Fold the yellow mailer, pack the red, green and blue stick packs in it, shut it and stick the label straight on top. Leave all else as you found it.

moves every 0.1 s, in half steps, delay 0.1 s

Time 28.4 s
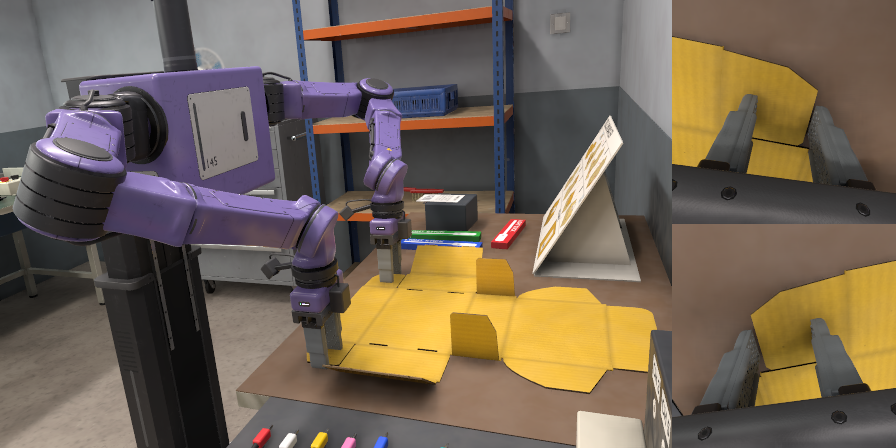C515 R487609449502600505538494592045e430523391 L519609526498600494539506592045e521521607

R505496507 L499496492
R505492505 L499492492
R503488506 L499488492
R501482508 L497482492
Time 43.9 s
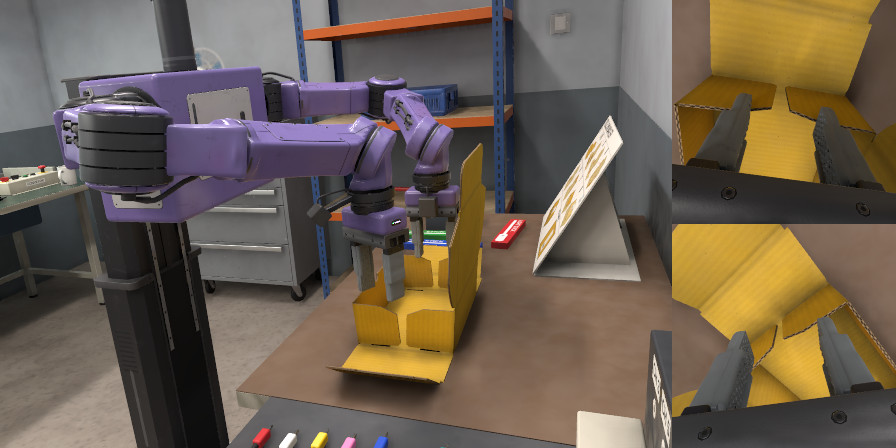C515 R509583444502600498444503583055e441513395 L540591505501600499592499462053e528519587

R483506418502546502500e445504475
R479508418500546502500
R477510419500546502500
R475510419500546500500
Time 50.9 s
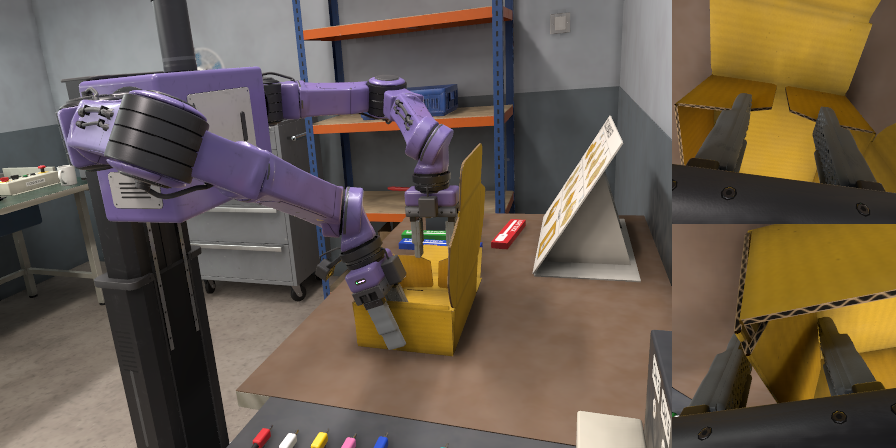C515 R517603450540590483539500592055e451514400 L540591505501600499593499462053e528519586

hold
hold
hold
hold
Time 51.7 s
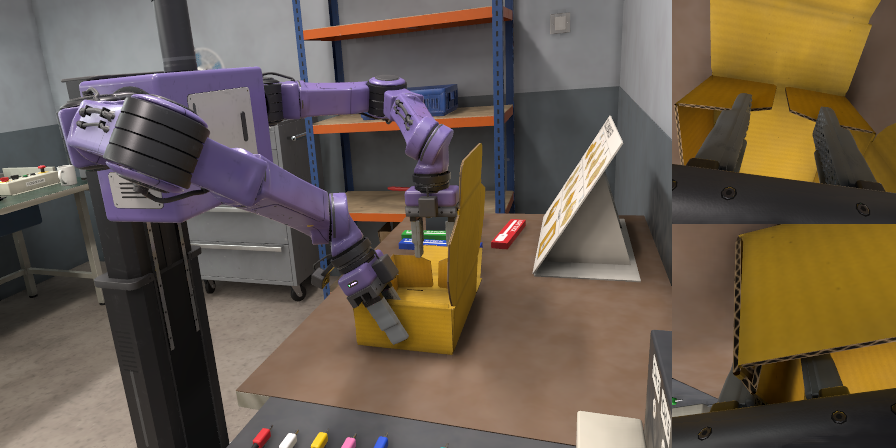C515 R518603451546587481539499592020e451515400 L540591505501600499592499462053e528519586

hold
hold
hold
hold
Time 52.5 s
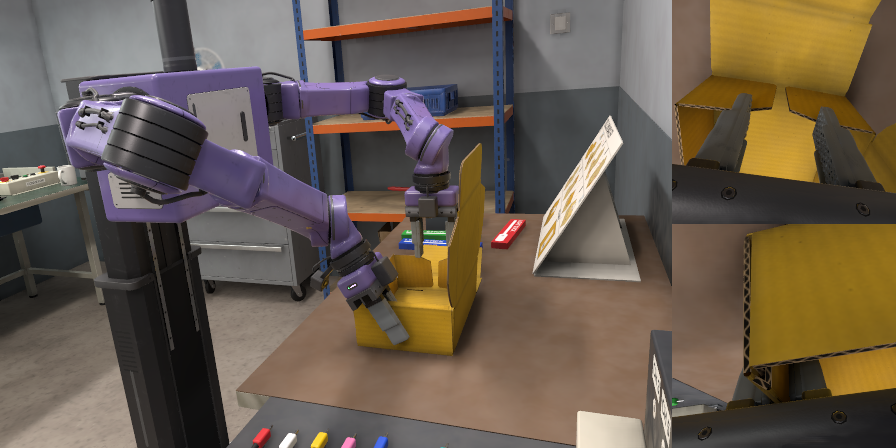C515 R517604450547586481538500592014e451515400 L540591505501600499592499462053e528519586

R504512497
R503520495
R503524495
R505532495
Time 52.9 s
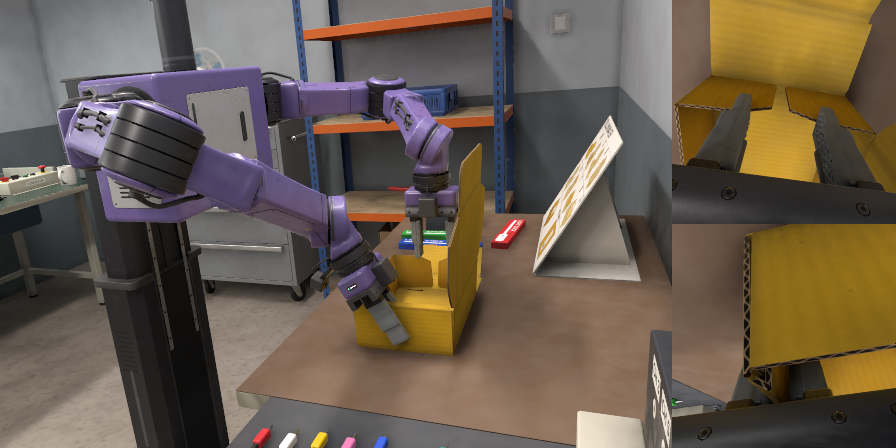C515 R517604450547586481538499593014e450516400 L540591505501600499593499462053e528519586

R507536495
R507536495
L498524502
hold
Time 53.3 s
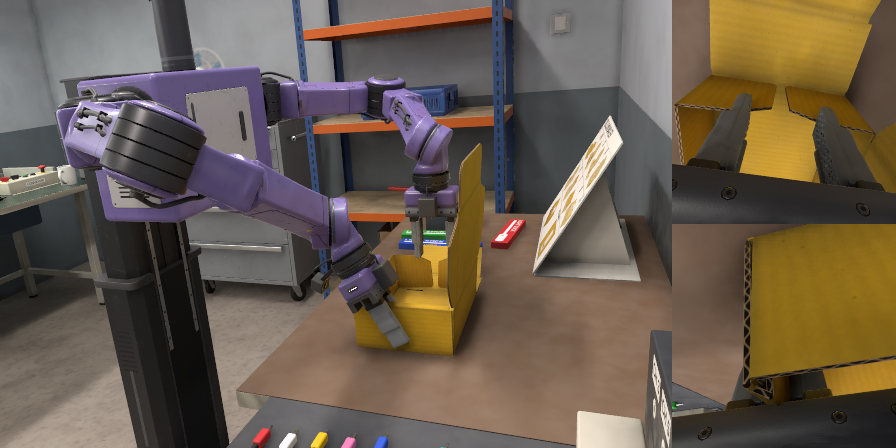C515 R517605450546587481538500592014e451516400 L540591505501600499593499462053e528519586

hold
hold
hold
hold
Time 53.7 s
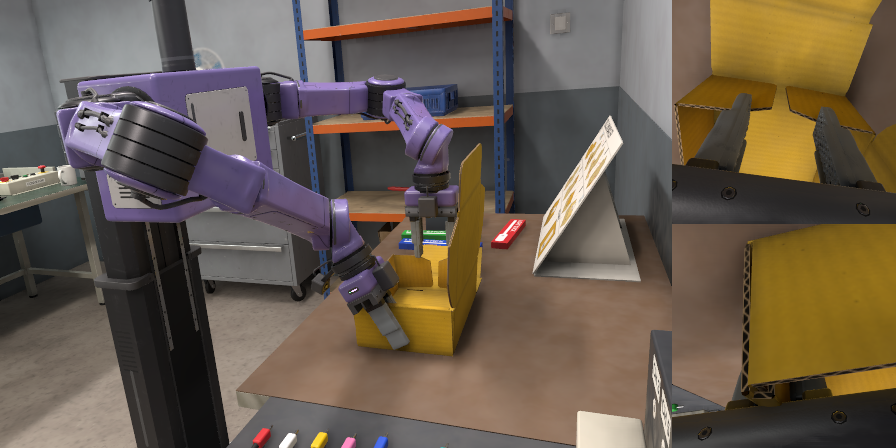C515 R517606450545587481538500592014e451516400 L540591505501600499593499462053e528519586

R507520495 L498504502
R506516497 L499484504502500502500e499494506
R505514495 L502464510502492502500
L509448519500482500500
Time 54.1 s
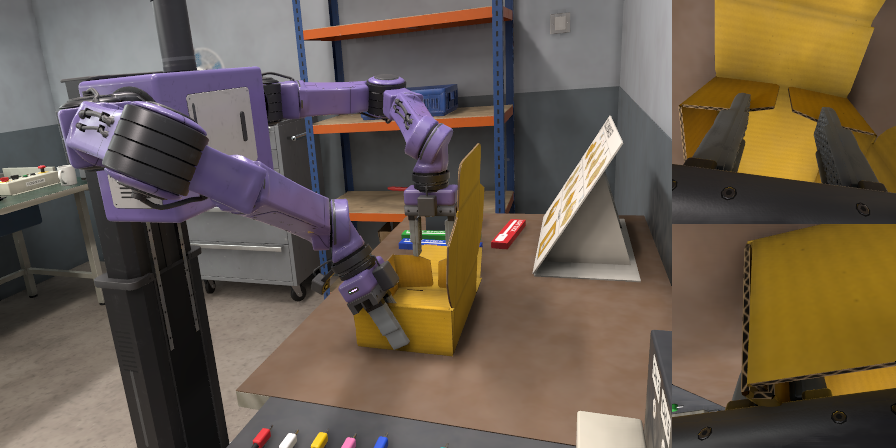C515 R517606450545587481538500592014e451516400 L539589506500600500593500463055e528518587

L518456533500470500500
L521476547500460500500
L526494554500454500500
L524502557500452500500e485498552
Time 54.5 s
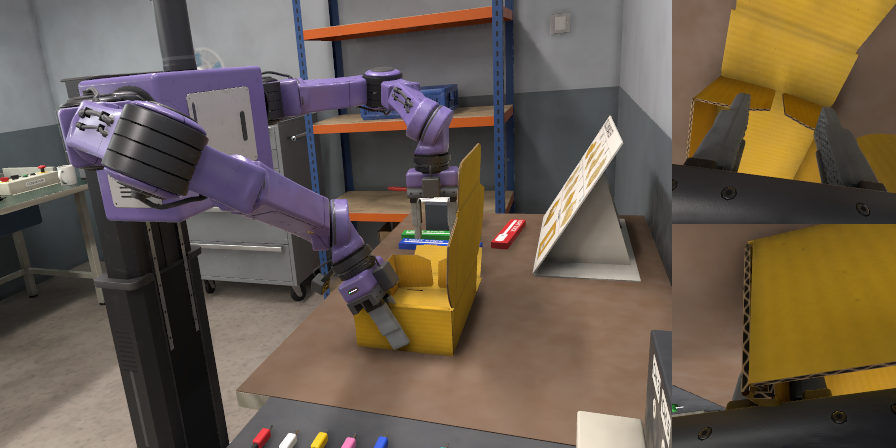C515 R517606450545587482538500592014e451516400 L542583513500600500598500483055e527513594

L526506556500454502500
L524508555500454502500
L526508554500454502500
L526508554500452500500
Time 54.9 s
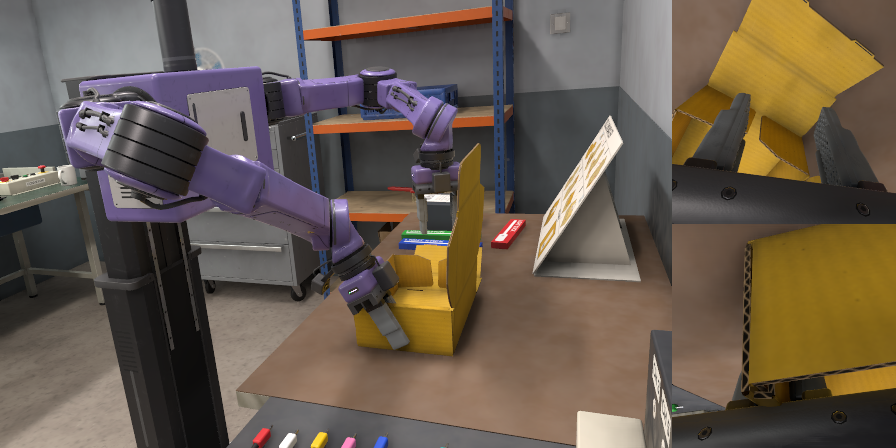C515 R517606450545587482538500592014e450516400 L546583522500600499600500510055e524513602

L526508556502452500500
L527508558502452500500
L526508556500452502500
L526510556500454502500e480506536
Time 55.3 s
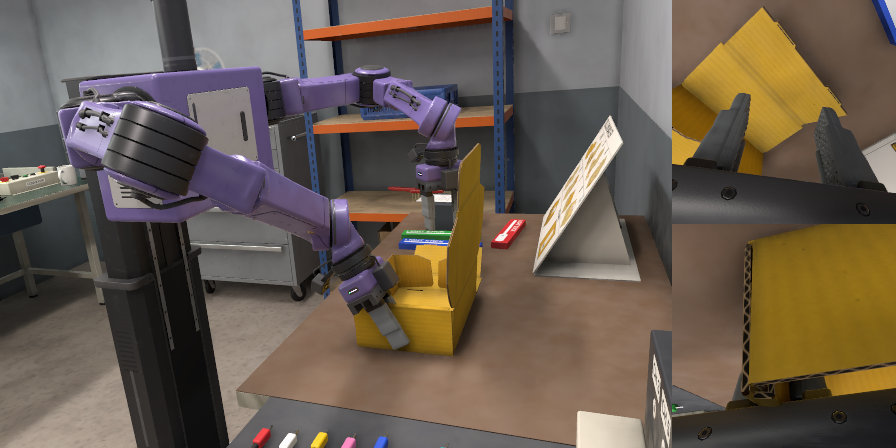C515 R517606450545587482538500592014e450516400 L550584532500600500593500537055e521512609

L526510554500454500500
L526510554502454500500
L526510554500452500500
L525514550500452500500
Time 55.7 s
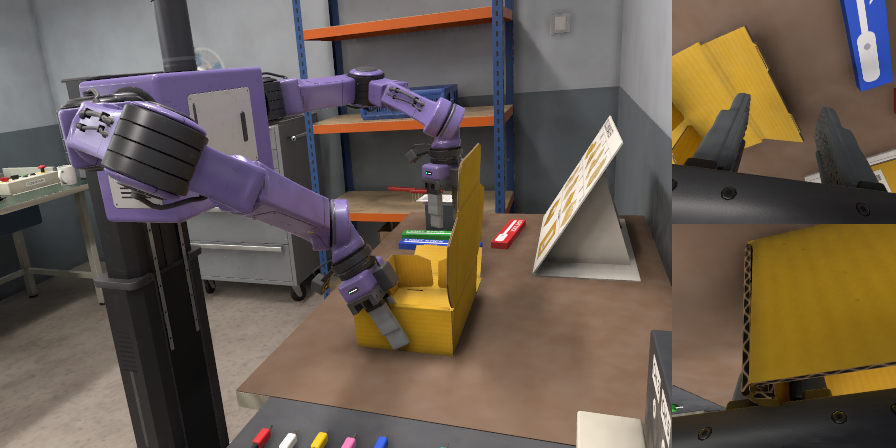C515 R517606450545587482538500592014e450516400 L554586541500600500580500560055e517513614

L523520547500452500500
L519526539500454500500
L516536532500454502500
L512546522500454502500
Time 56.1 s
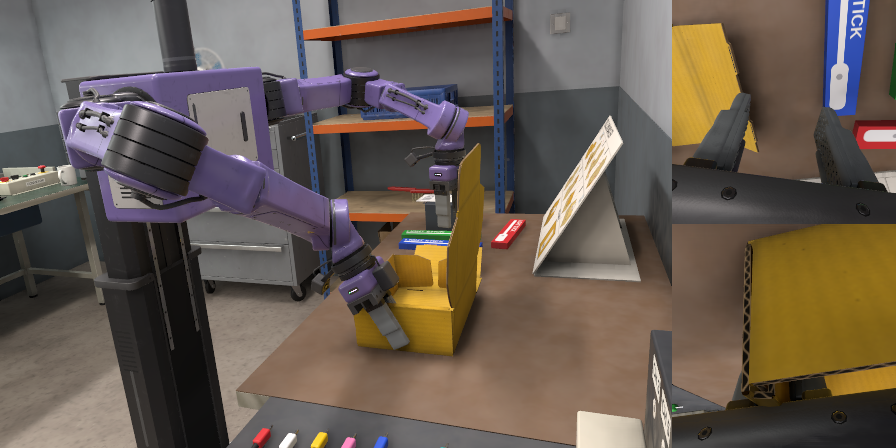C515 R517606450545587482538500592014e450516400 L557589549500600499560500580055e515513618

Re503508504 L509552515502456500500e500518500
L506554509502460500500
L505556503500472500500
L504554499500486500500
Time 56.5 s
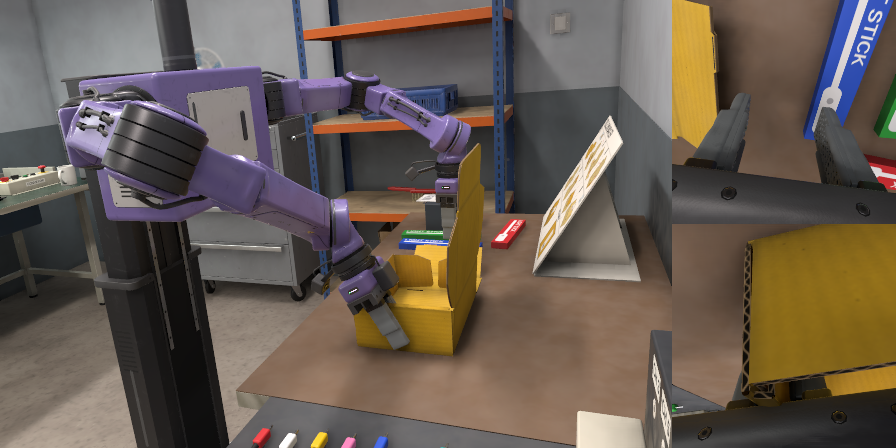C515 R517606450545587482538500592014e450516400 L558598551500600500540500592055e515516618

L502540498
L502522498
hold
hold
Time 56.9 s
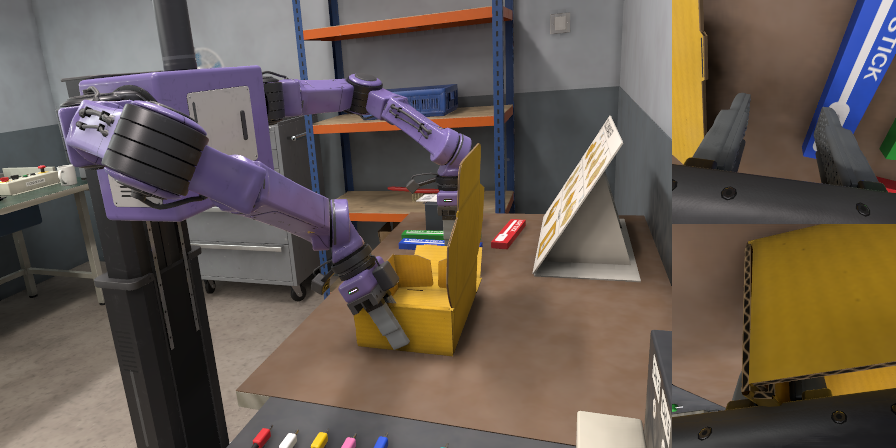C515 R517606450545587482538500592014e450516400 L557603551500600500538500593055e516517616

hold
hold
hold
L504502497
L506504497
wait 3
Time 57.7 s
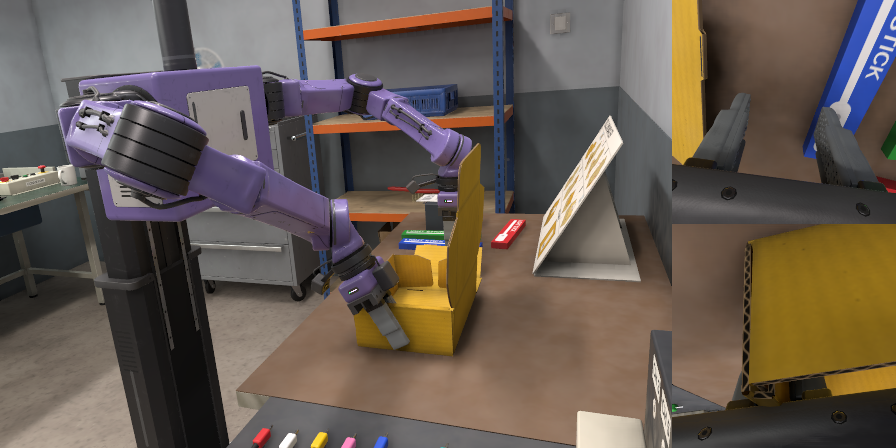C515 R517606450545587482538500592014e450516400 L558603551500600500538500592055e516517616

hold
L498500486
L494498477498500500500
L491498471491500504500
L493496473481500507500
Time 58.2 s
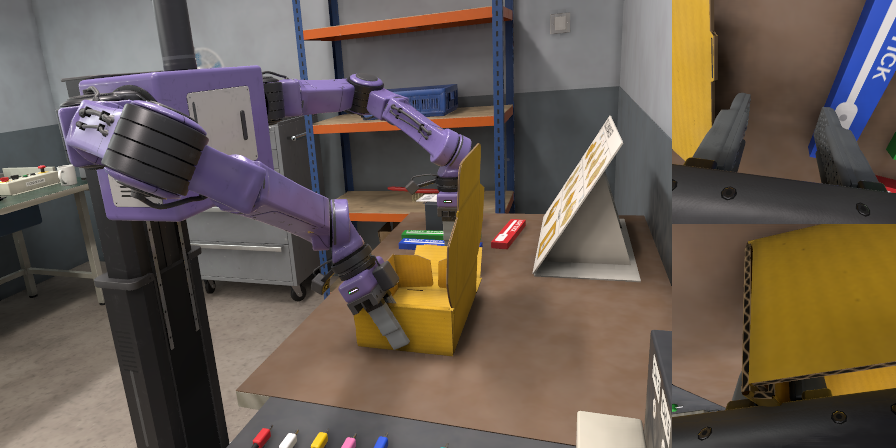C515 R517606450545587482538500592014e450516400 L557602548500600499538501592055e516517615

L491492473472500513500
L491486471462500517500
L490480467458500518500
L489476463457500518500
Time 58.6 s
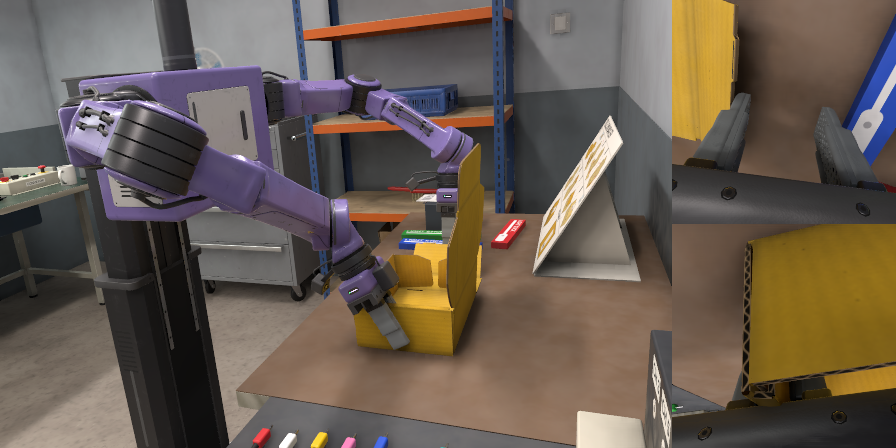C515 R517606450545587482538500592014e450516400 L555600544492598480537522590055e514518619

L487474460457500518500e482514522
L486474456457500518500
L486474454462500515500
L485472450468500514500
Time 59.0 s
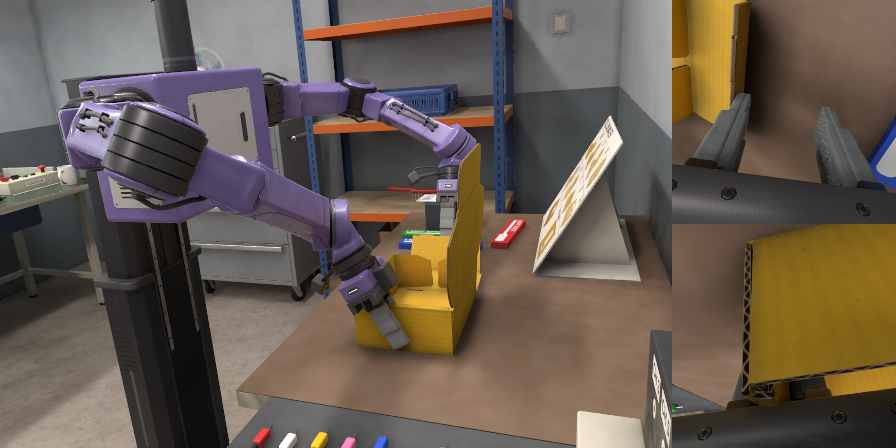C515 R517606450545587482538500592014e450516400 L552596537482589457534546582055e512520621

L482468444477500510500
L479468439483500507500
L476470433491500504500
L475472431
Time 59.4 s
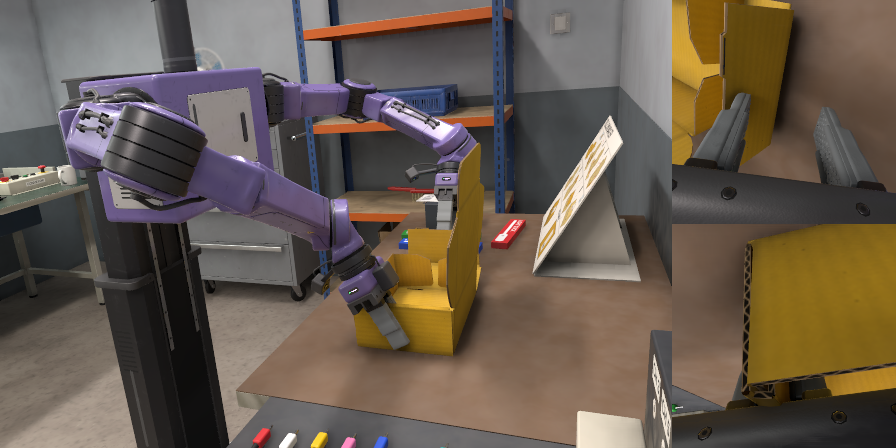C515 R517606450545587482538499592014e450516400 L548590528479582447531557576055e513520620

L473478430
L473484428e521502472
L473494428
L472502426
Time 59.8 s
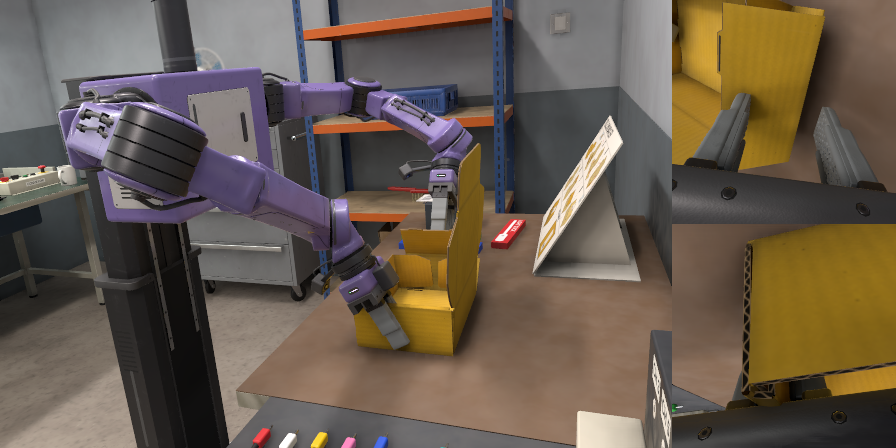C515 R517606450545587482538500593014e450516400 L544587516479582447531557576055e516519616

L473510428
L475516429
L476522437
L482524446502500500500
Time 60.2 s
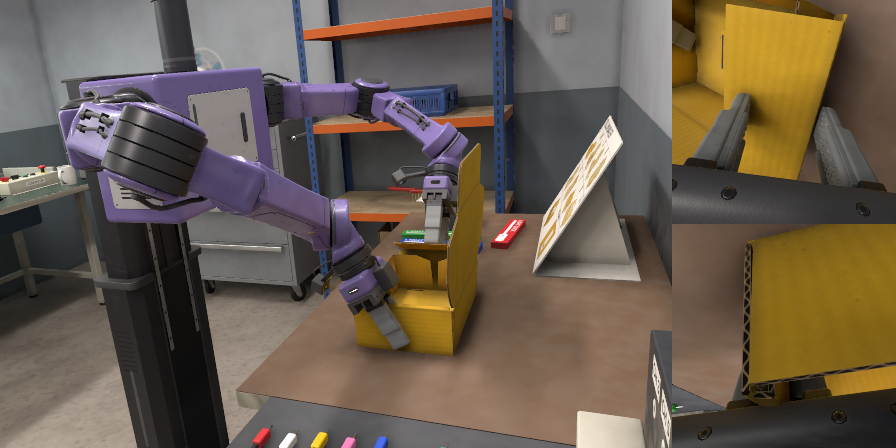C515 R517606450545587482538500593014e450516400 L539588505478582447531557576055e521520608

L488522466509500496500e516502467
L494518481519500493500e518494462
L498516490530500488500e519484458
L499516492538500485500e524470443
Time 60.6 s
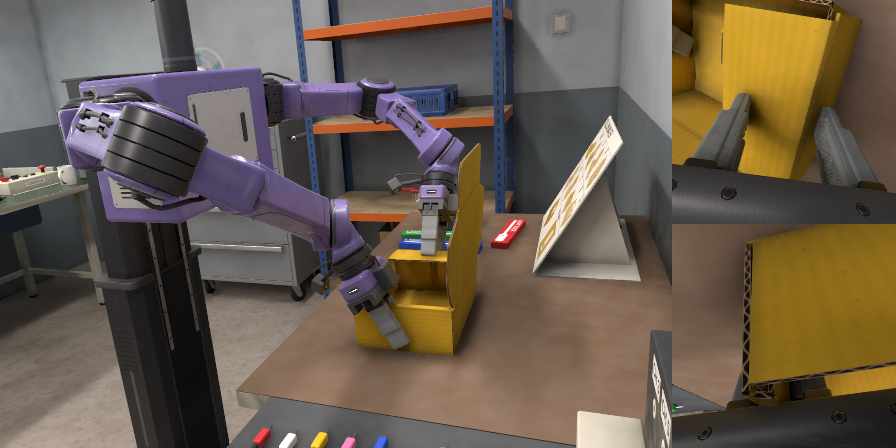C515 R517606450545587482538500593014e450516400 L537591500481587454533550580055e524519602

L501516494542500484500e525464435
L501516496543500482500e523460425
L503520495545500482500e521464415
L504524497545500482500e517468414
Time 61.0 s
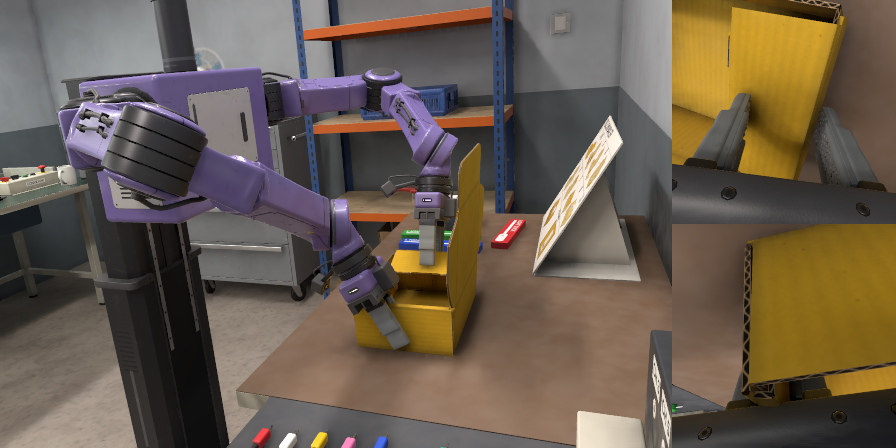C515 R517606450545587482538500593014e450516400 L537594500490597476537526589055e528513590

L504524497542500482500e513476412
L504524499536500485500e507482428
L507528503525500489500e504494453
L508534511e502508477
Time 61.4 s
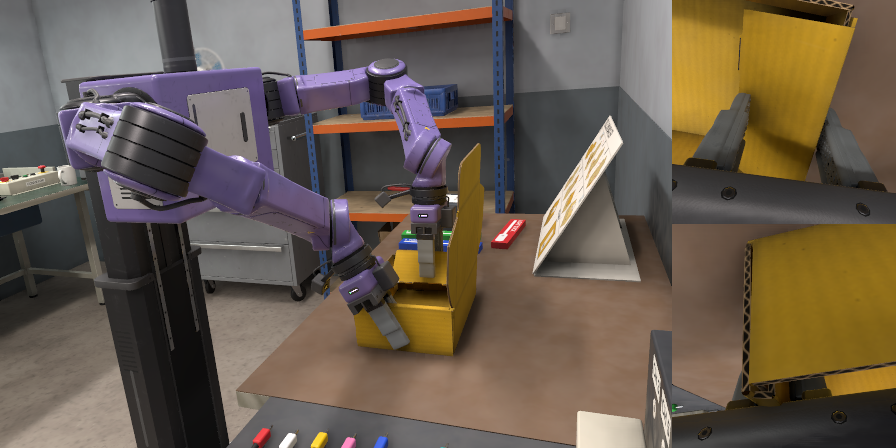C515 R517605450546587482538500593014e450516400 L537597500499600498538503592055e529510578

L511540516506500499500e501518496
L512540520502500500500
L512534520499500494500
L511522518496500487500
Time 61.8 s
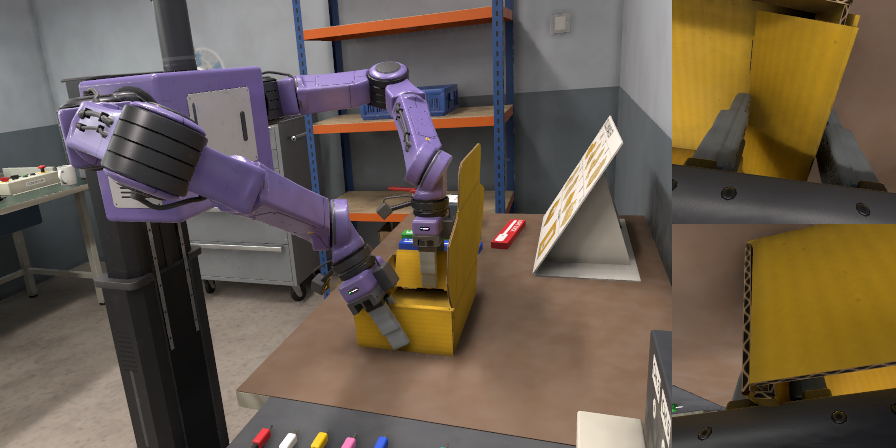C515 R517605450546587482538500593014e450516400 L538603503501600500538500593055e529513578

L510512512492500477500
L509504506488500468500
L509500503485500460500e497490529
L508498501482502457500e497496527
